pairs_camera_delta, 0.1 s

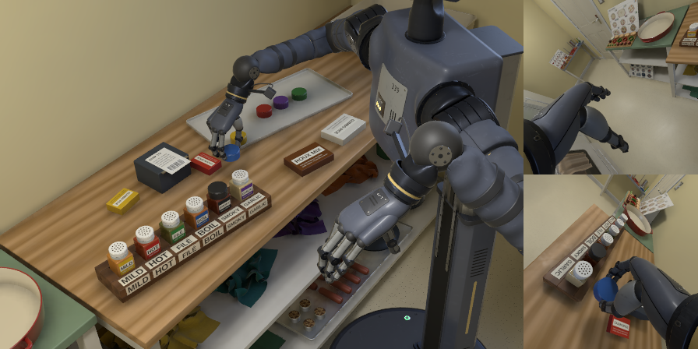R -87 -68 1884, 7 78 62, -68 49 -54, 44, tips 15 17 124, 24 76 125, 6 75 125, -10 42 56, -22 42 51. L 154 129 1088, 6 79 61, 96 -22 18, 96, tips 15 12 123, 21 -106 124, 4 -106 125, -13 -107 122, -28 -104 102. Base. Camera 1238, -6 -79 -61

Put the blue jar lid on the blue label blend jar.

R: position x=-21 y=+23 z=-30 rotation rx=-1.6 ry=-11.0 rz=-8.1 grip=-15 thumb thumb_x=+2 thumb_y=+29 thumb_z=-7 index index_x=-2 index_y=-16 index_z=-3 middle middle_x=+0 middle_y=-14 middle_z=-4 ring ring_x=+0 ring_y=+0 ring_z=+0 little little_x=+1 little_y=+0 little_z=+0 | L: position x=+1 y=+0 z=+0 | base forward=+0 left=+0 turn_left=+0.0
